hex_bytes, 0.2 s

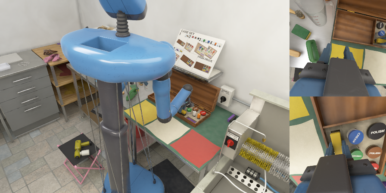R 297 1040 1353, -11 99 11, 75 0 67, 27. L -5 878 1524, 42 83 37, 67 0 -75, 44. Base. Camera 1949, 0 56 83, 100 0 0

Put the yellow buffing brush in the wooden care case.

8017F8823800800800C5180080080080080080086D800800800
